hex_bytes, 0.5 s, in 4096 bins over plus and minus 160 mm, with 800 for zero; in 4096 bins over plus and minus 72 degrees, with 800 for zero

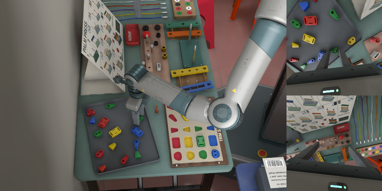R -16 1052 1276, 0 100 0, 32 0 95, 128. L -39 1286 860, 0 100 0, 35 0 94, 38. Camera 2029, -1 80 60, 100 2 0

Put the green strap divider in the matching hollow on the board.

8008008008008008000007F980480880B800800CBD
